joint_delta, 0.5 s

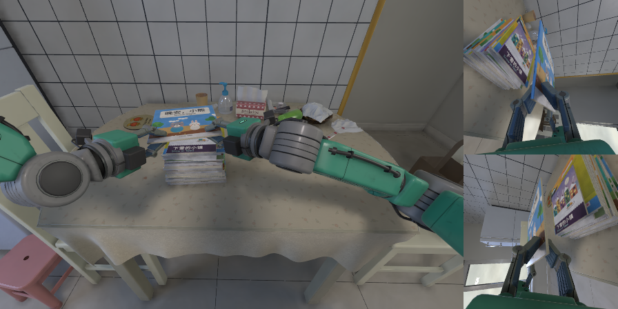R joints 57 36 122 130 -160 -61 141, 533 -54 156, 79 56 -25, -21 -14 -97, 5. L joints 140 12 27 130 -15 51 69, 533 65 155, 78 -57 -26, 22 -13 97, 5. Torso joints 243. Base. Camera 129 -16 400, 77 -17 -61, -21 -98 0

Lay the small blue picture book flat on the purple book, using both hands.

R501502500503500497499495 L504493500501508501496495 B533543469
